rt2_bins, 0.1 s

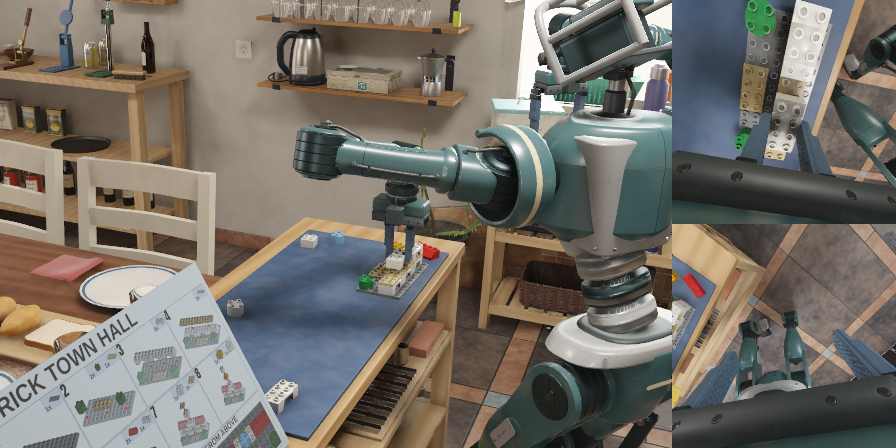R 323 -142 317, 0 0 -100, 0 -100 0, 110. L 323 249 76, -1 0 -100, -79 -62 0, 31. Base. Camera -1013 1104 722, 83 -44 -35, -46 -89 2

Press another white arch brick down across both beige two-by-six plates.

0 128 128 128 128 128 128 0 128 127 128 128 128 128 255 128 128 128
